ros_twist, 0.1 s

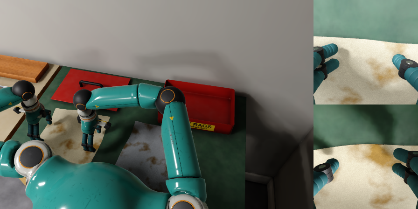R 325 197 30, -2 0 -100, -99 -13 2, 75, tips 0 -46 146, 12 45 147, -12 45 147. L 295 417 29, -1 0 -100, 99 13 -1, 74, tips 0 46 145, 12 -45 147, -12 -45 146. Base. Camera -151 -229 924, 62 21 -75, 33 -94 1

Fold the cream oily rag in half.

right_twist: {linear: {x: -0.005, y: -0.001, z: -0.052}, angular: {x: 0.00, y: 0.00, z: 0.00}}
right_gripper: {position: 0.075}
right_thumb: {thumb_x: 0.000, thumb_y: 0.000, thumb_z: 0.000}
right_index: {index_x: 0.000, index_y: 0.000, index_z: 0.000}
right_middle: {middle_x: 0.000, middle_y: 0.000, middle_z: 0.000}
left_twist: {linear: {x: -0.003, y: 0.002, z: -0.054}, angular: {x: 0.00, y: 0.00, z: 0.00}}
left_gripper: {position: 0.075}
left_thumb: {thumb_x: 0.000, thumb_y: 0.000, thumb_z: 0.000}
left_index: {index_x: 0.000, index_y: 0.000, index_z: 0.000}
left_middle: {middle_x: 0.000, middle_y: 0.000, middle_z: 0.000}
cmd_vel: {linear: {x: 0.000, y: 0.000}, angular: {z: 0.00}}
